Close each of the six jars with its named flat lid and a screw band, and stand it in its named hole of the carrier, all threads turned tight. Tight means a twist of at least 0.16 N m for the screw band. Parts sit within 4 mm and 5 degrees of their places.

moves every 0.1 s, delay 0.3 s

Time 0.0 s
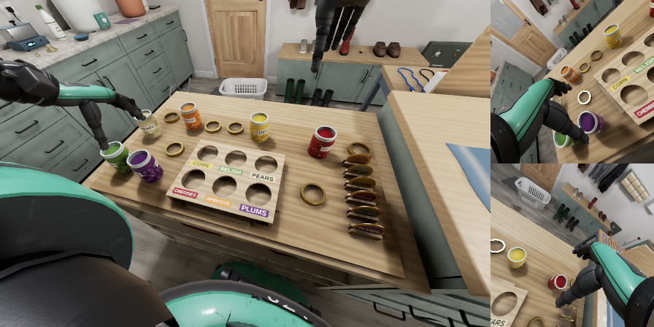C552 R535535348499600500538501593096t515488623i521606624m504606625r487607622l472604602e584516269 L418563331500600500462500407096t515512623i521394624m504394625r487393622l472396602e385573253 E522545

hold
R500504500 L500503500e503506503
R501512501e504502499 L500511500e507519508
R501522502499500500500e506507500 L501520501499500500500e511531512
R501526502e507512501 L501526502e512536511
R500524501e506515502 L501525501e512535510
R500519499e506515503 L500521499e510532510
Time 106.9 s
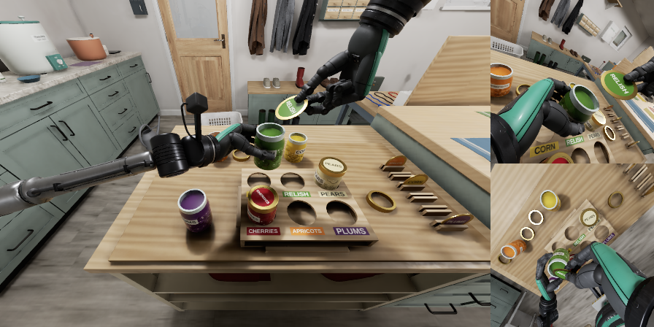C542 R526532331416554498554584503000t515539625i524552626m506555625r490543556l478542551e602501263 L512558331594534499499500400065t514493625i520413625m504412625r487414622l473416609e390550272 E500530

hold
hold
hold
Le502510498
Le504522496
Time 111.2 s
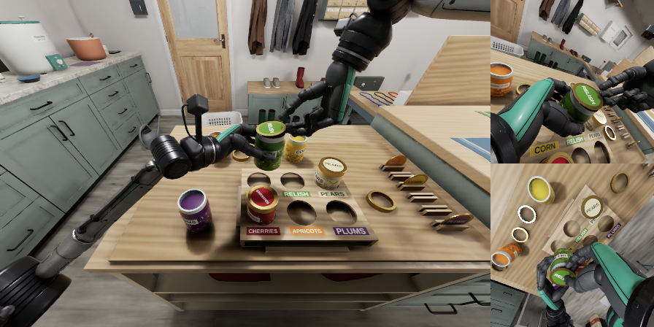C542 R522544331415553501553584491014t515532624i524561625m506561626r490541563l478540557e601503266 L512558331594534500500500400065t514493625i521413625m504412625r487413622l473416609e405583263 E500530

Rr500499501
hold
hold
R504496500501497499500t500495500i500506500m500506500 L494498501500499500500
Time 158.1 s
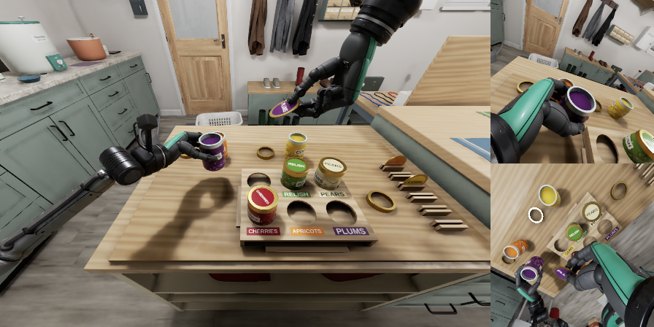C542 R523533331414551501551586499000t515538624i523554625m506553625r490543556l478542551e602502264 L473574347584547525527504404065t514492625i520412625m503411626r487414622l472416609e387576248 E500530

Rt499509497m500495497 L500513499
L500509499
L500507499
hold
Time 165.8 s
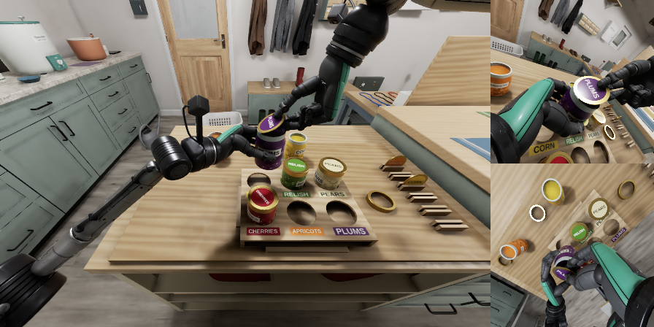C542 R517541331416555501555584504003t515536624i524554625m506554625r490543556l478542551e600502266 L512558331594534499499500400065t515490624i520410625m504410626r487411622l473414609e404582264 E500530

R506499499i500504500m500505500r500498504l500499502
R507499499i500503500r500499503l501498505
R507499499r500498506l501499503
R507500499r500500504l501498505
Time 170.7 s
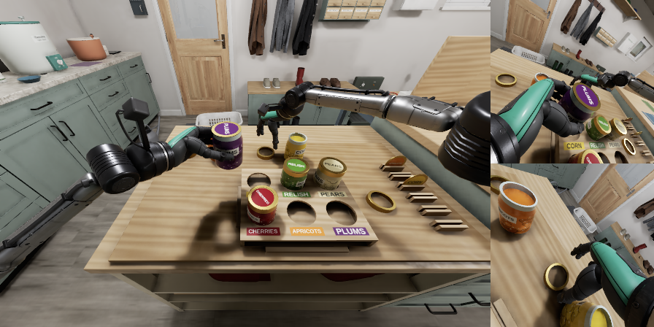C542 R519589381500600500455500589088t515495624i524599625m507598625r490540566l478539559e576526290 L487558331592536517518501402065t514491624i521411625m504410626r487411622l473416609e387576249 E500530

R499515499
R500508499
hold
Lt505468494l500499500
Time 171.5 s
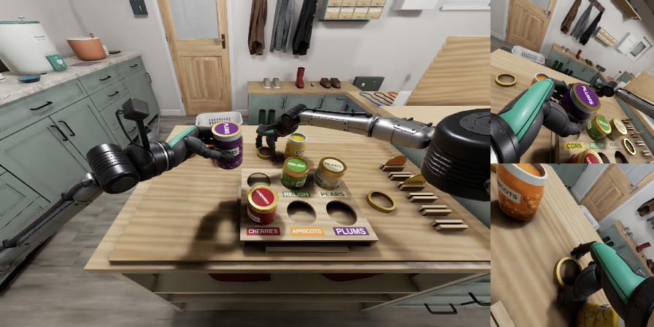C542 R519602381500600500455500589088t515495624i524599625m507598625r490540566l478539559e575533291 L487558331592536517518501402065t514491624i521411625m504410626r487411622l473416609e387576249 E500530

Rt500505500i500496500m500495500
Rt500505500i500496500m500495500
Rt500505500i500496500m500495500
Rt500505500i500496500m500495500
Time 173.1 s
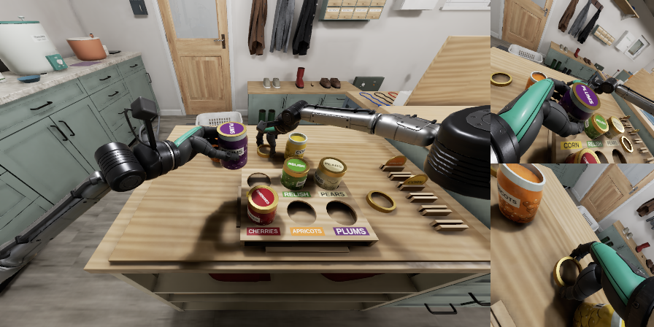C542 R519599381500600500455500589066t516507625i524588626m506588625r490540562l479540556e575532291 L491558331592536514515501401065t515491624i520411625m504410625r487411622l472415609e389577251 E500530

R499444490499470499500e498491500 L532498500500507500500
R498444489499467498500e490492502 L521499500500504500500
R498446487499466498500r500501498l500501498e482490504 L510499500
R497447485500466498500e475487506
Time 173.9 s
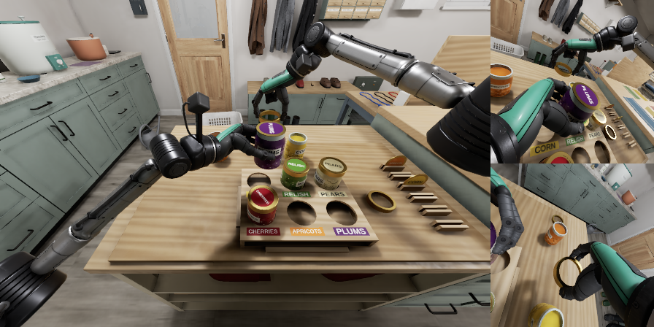C542 R518557374503600502406503535066t515507624i524587625m506587625r490541557l478542552e572522291 L512558331593536500499501400065t515491624i520411625m504410625r487411622l472415609e404581265 E500530

R495467457499466497500r500502499
R494475454499467497500
R494487453499468498500e513494496
R494496453499469498500e515500498
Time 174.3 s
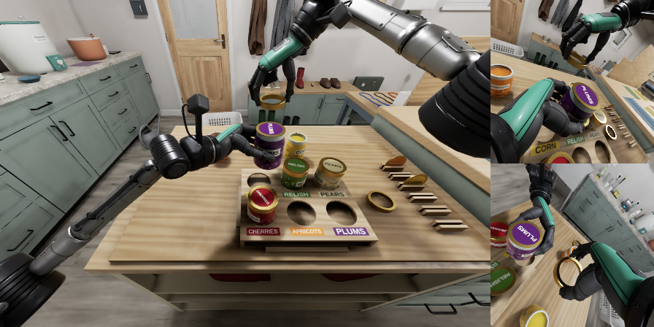C542 R516540360505600504401505487066t515507624i524587625m506587625r490542556l478542551e564515291 L512558331593536500499501400065t515491624i520411625m504410625r487411622l472415609e404581264 E500530

R495504456498472498500e515504498 Le499499501
R495509462498476498500
R497508472499483498500
R498507480499489499500
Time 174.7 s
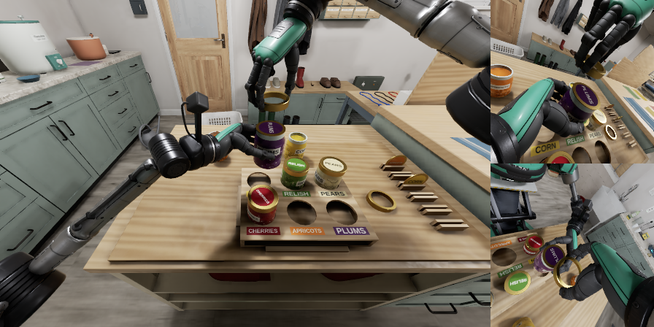C542 R514534341505600507417508445066t515507624i524587625m506587625r490543555l478542551e569512289 L512557330593536500499501400065t515491624i520411625m504410625r487411622l472415609e404581264 E500530

R499503490499494499500
R499501496
hold
hold
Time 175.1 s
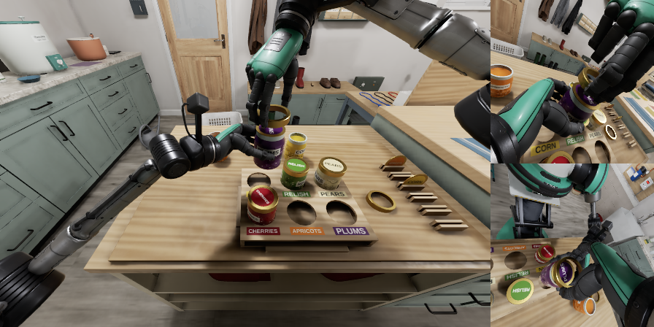C542 R513538331505600507432509427066t515507624i524587625m506587625r490543555l478542551e573515289 L512558331593536500499501400065t515491624i520411625m504410626r487411622l472415609e403581265 E500530

hold
hold
R498503498503500498500
R495507496505500496500
R495510496505500495500 Lt502468494i501518499r501504500
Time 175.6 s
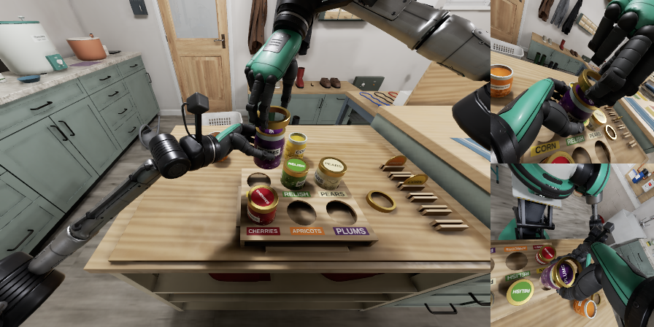C542 R513538331506600506433509427066t515507624i524587625m506587625r490543555l478542551e573515289 L512558331593536500499501400065t515491624i520411625m504410626r487411622l472415609e403581265 E500530

R497511497504501496500
R501508501
R504504504
R505502505498500502500
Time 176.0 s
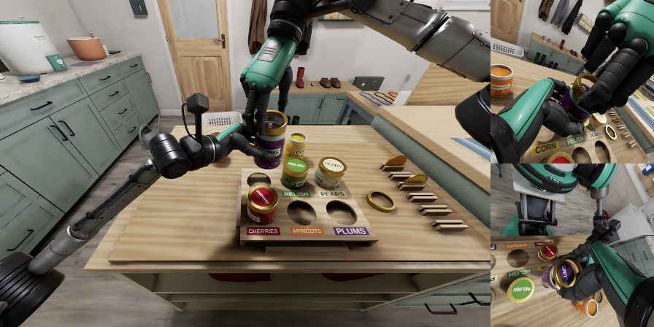C542 R511541330511599512433517427066t515507624i524587625m506587625r490543555l478542551e574515288 L512558331593536500499501400065t514491624i520411625m504410625r487411622l472415609e403581265 E500530

R504502503495500505500
R503502502493500507500
R503503502492500507500
R501504501494500505500
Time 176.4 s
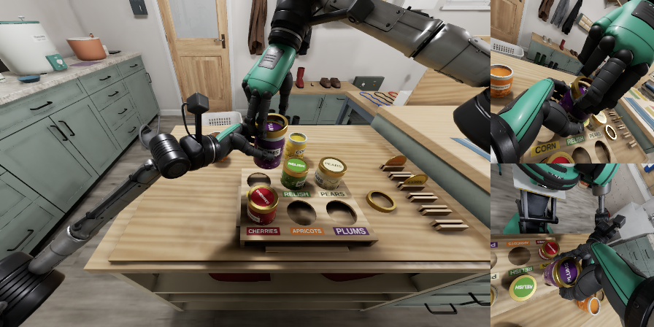C542 R512543331510599511433515428066t515507624i524588625m506588626r490543555l478542551e574516289 L512558331593536500499501400065t514490624i521411625m504410625r487411622l472415609e403581265 E500530

R499504499496501503500
R498502498499508502500e510501497
R499501499500517501500
R501500499501530500500
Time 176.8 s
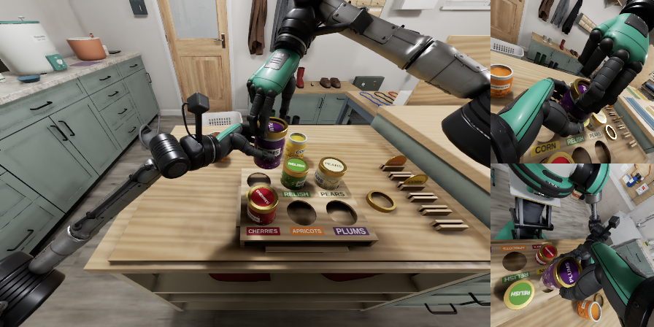C542 R512545331502600501432502427066t515508624i524588625m506588626r490543555l478542551e574520289 L512558331593536500499501400065t514490624i521410625m504410626r487411622l472415609e403581265 E500530

R501500500501541501500e539499482
R501500500501548501500
R501500499500551501500e539491474
R501500499500552501500
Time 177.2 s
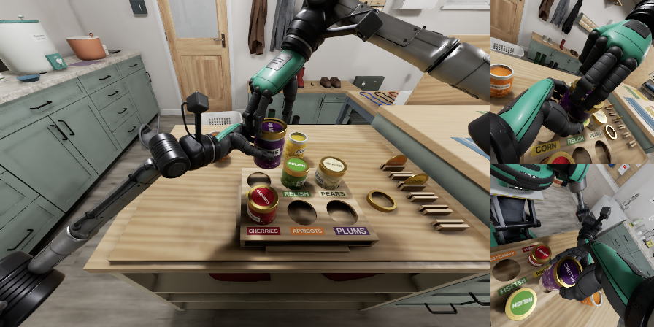C542 R512545331501600501413502451066t515507624i524588625m507588626r490543555l478542551e581520287 L512558331593536500499501400065t514490624i521410625m504410626r487411622l472415609e404581264 E500530

R500500500501553501500
R500499500501553501500 Lt504468495i500519499r500504500
R500499499501552501500e510478482
R500499499501552501500
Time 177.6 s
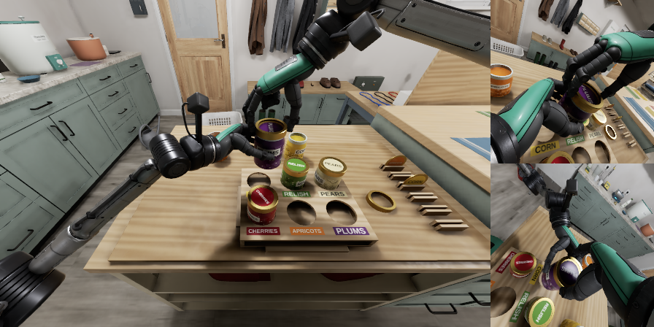C542 R512545331502600500402501521066t515507624i524588625m507588626r490543555l478542551e596517277 L512558331593536500499501400065t514490624i521410625m504410626r487411622l472415609e403581265 E500530

R499499499501552501500
R498500499501552501500e480472502 L499499499500500500500
R498500500500552501500
R499499500500553501500e464472510
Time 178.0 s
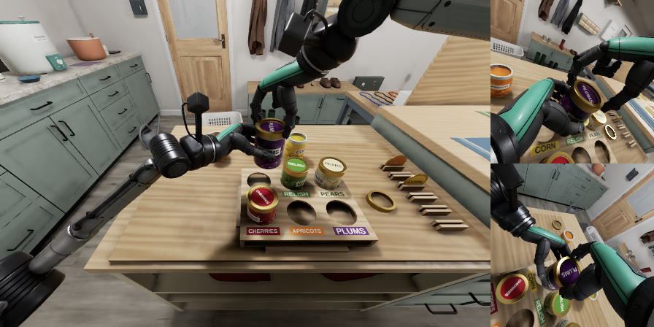C542 R513546331501600500443500582066t516507624i524588625m507588626r490543555l478542551e600509270 L512558331593536500499501400065t515490625i520410625m504410626r487411622l472415609e403581265 E500530

R499499500500553501500
R499499499501553500500e454479512
R499500499500553500500
R499500499500553500500e450488511
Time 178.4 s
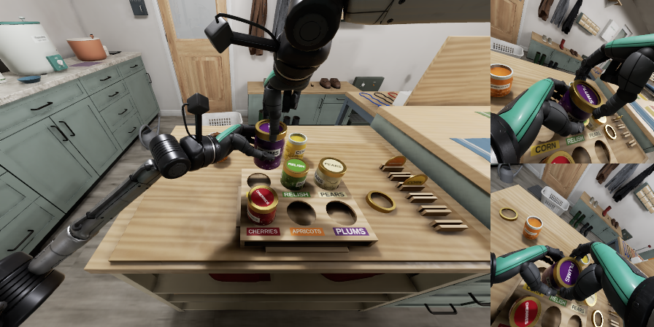C542 R512546331500600500514500599066t515507624i524587625m507587626r490543555l478542551e590499272 L512558331593536499499501400065t515490625i520410625m504410626r487411622l472415609e403581265 E500530

R499500499500552500500e446481502 L500498500
R499499499500552500500e447483499
R499498499500552501500
R499500499500550501500t502516499e464509510
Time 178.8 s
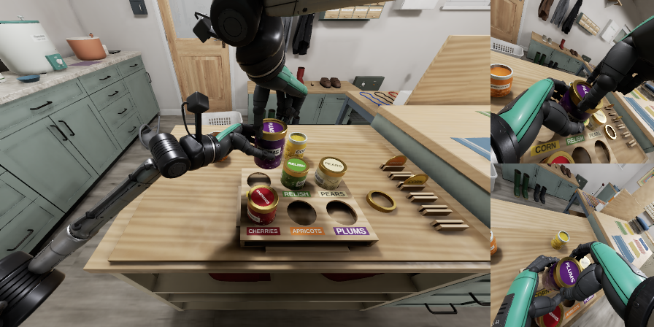C542 R513546331501600501577499563066t514507624i524587625m506587626r490543555l478542551e572492277 L512558331593536499499501400065t515490625i520410625m504410626r487411622l472415609e403581265 E500530

R500501499500547501500e467508506
R499500499500537501500e472502500
R499498499500525500500e478499497
R499498499500512500500
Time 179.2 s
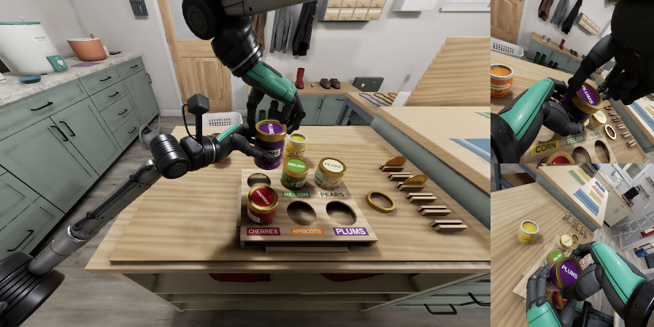C542 R512546331501600500600499496066t515507624i524587625m506588626r490543555l478542551e554490279 L512558331593536499499501400065t514491625i520411625m504410626r487411622l472415609e404581265 E500530

hold
hold
hold
R500499499500501501500t501512499i499494500m500494499
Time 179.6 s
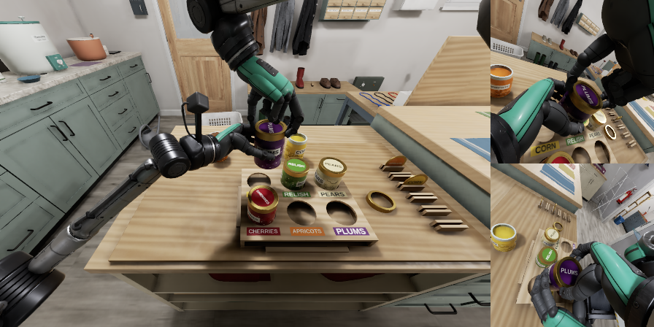C542 R512546331501600500594499465066t516507624i524588625m506588626r490543555l478542551e545490279 L512558331593536499499501400065t514491625i520411625m504410626r487411622l472415609e404581265 E500530

R500499499t500504500i500498500m500498500
R500499499500501500500t500499500i500501500m500501500e497498498
R500499499500499500500t500499500i500501500m500501500e498498498
R500499500500491500500t500498500i500502500m500502500e504497498
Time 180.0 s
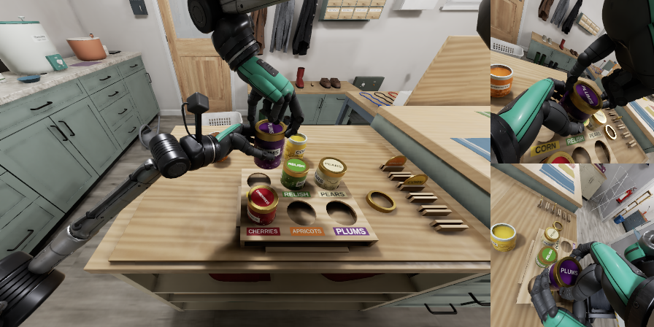C542 R512546331501600500593500464066t516507624i524588625m506588626r490543555l478542551e545490279 L512558331593536499499501400065t514491625i521411625m504410626r487411622l472415609e403581265 E500530

R500500500500480500500t500498500i500502500m500502500
R500500500500465499500t500494500i500505500m500505500r500499501l500499501
R500500499500453499500t500493500i500506500m500506500r500499502l500500503
R500499499500446499500t499495500i500504500m500504500r500499505l501498505
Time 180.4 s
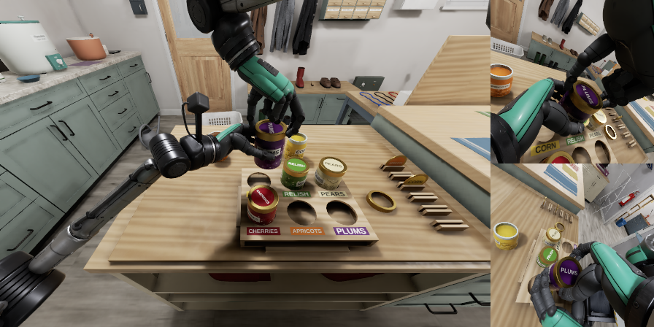C542 R512546331501600500596499472070t516505624i524590625m506590626r490543555l478542551e545489278 L512558331593536499499501400065t514491625i520411625m504410626r487411622l472415609e404581265 E500530

R500499499500445500500r500499504l501499503
R500500500500445500500r500498506l501498505
R500499500500445499500r500500504
R500500499500444499500l500499504e552507488
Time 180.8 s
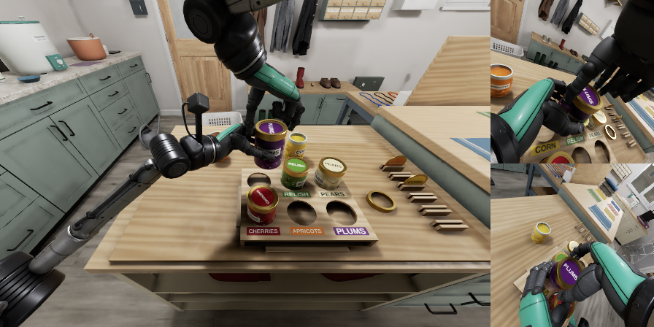C542 R512546331501600500592499538082t515498624i524595625m507595626r490542559l478540555e555484274 L512558331593536499499501400065t514491625i520411625m504410626r487411622l472415609e404581265 E500530

R500500498500444499500r500500502
R501499498500445500500r500500502
R502500499499445500500e547528492
R502500500499445500500r500499501l501500500
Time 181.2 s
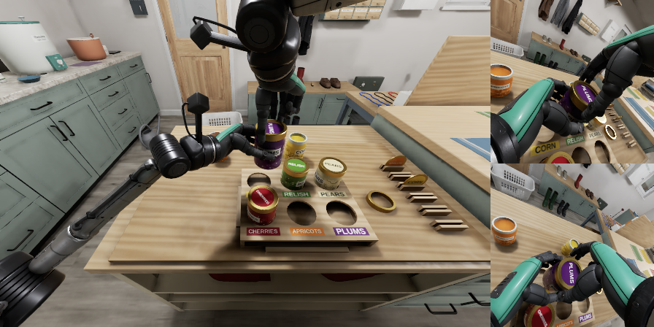C542 R512547331501600500537499593083t515498624i524595625m507595626r490541564l478539559e575485270 L512558331593536499499501400065t514491625i520411625m504410626r487411622l472415609e404581265 E500530

R501501500500445499500r500499501
R501501500500446500500
R501501501499447500500e511538514
R502501501498447500500
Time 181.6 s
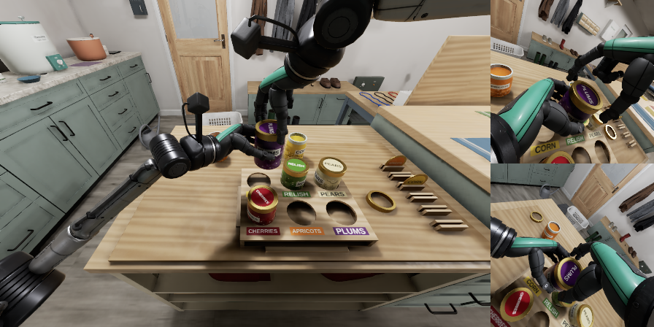C542 R512546331502600500459500591083t515498624i524595625m507595626r490541566l479539560e594495266 L512558331593536499499501400065t514491625i520411625m504410626r487411622l472415609e403581265 E500530

R502501500498446499500
R500501499499444499500
R499501499499444499500e469516529
R499501499498444500500
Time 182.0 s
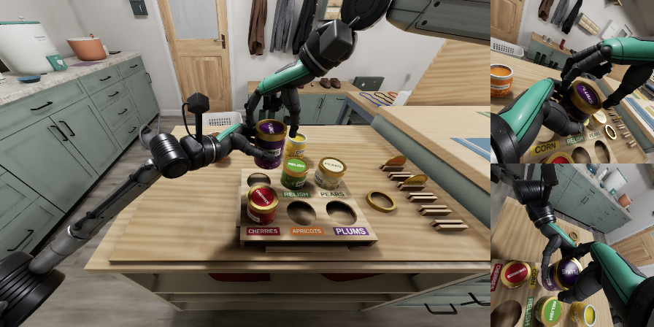C542 R512547331501600501407501537083t515498624i524595625m507595626r490540566l479539560e600510271 L512558331593536500499501400065t514491625i520411625m504410626r487411622l472415609e403581265 E500530

R499500499498446499500e455504526
R499500499499456499500
R500499499500468499500
R500500499500482499500
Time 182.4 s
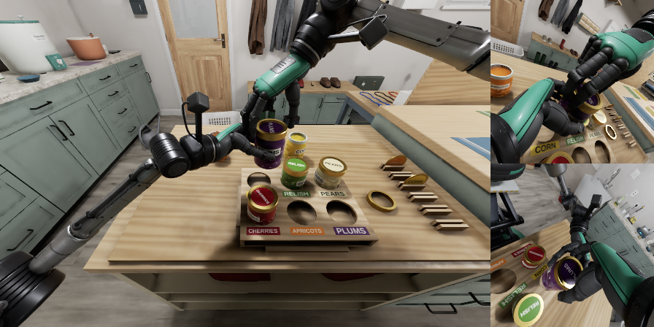C542 R513546331500600501408501460083t515498624i524595625m507595626r490540566l479539560e589517282 L512557331593536500499501400065t514491625i520411625m504410626r487411622l472415609e404581265 E500530

hold
hold
hold
Rt500503500i500497500m500498499
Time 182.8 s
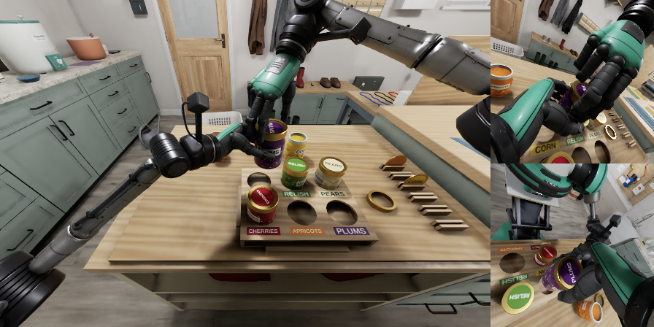C542 R512546331500600501431501427083t515498624i524595625m507595626r490540566l479539560e576518288 L512557331593536499499501400065t514491625i520411625m504410626r487411622l472415609e404581265 E500530

R500500499501501499500t500506500i500494500m500496499
R499500498m500495500
R499500499501501500500t500506500i500494500m500495500 Lt505468494i499518499r501504500
R500500499501501500500t500506500i500494500m500495500
Ri500494500m500495500
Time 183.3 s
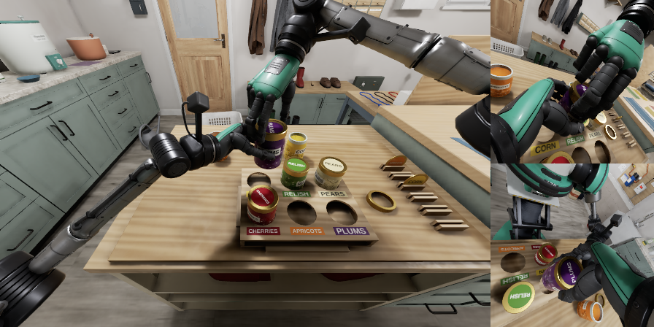C542 R513547331502600502431502428075t515502624i524591625m506593625r490540566l479539560e576518288 L512558331593536499499501400065t514491625i520411625m504410626r487411622l472415609e404581265 E500530

R500499499500501500500t500500501i500499500m500495500
R500499499500502500500t501504500i499498500m500499500
Rt501511500i499496500m500497500r500500498l500501498
Rt502517499i499493500m500495499r500500497l500500497 Lt502468494m501510499
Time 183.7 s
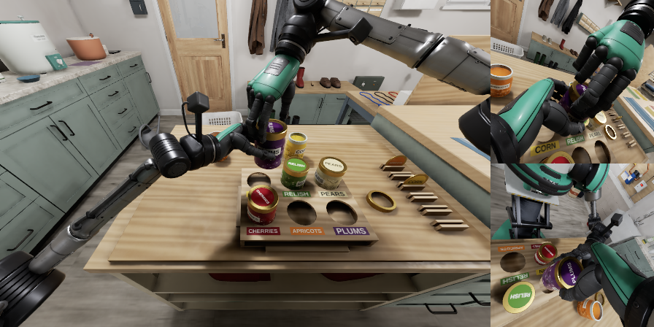C542 R512547331502600502430503429068t515505624i524587625m506588625r490540566l479539560e577517288 L512558331593536499499501400065t515491625i520410625m504410625r487411622l472415609e404581265 E500530

R500499499500501500500t502517499i500492500m500493499l501500497
R499499499500503500500i500491500m500492499r500500497l501500497
R499499499500509500500r500500497
R500499500501517501500i499491500l500500498e516496493
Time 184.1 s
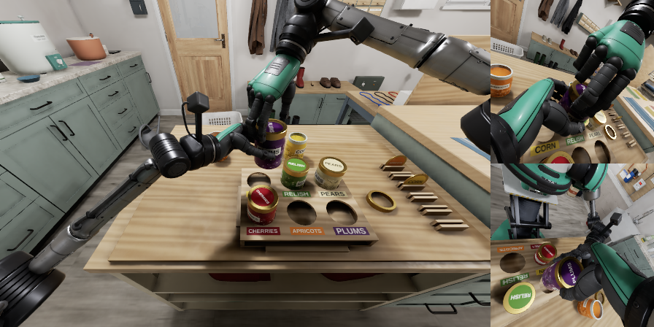C542 R512547331502600502429503430066t514506624i524587625m506588625r490540564l479539558e577518288 L512557331593536499499501400065t515490625i520410625m504410625r487411622l472415609e404581265 E500530

R501499499501529501500r500500497l500500498
R501499499501539502500
R501500499501546502500r500501497l500501498e537496478
R500499500501549502500
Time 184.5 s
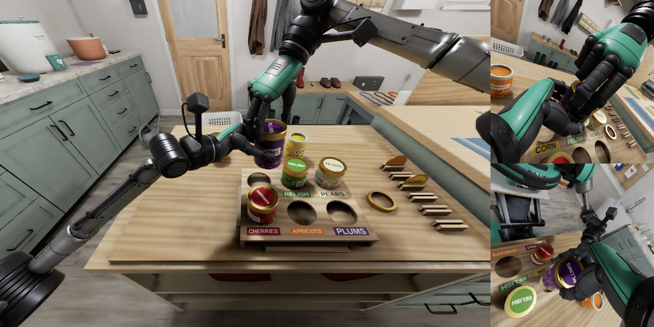C542 R512547331502600503417503444066t515506624i524586625m507587625r490540561l479539555e581517286 L512558331593536499499501400065t515490625i520410625m504410625r487411622l472415609e404581265 E500530

R499499500501551502500e529485473
R499499499502551502500r499501498l500501499
R499498499502550502500
R499498499501550502500
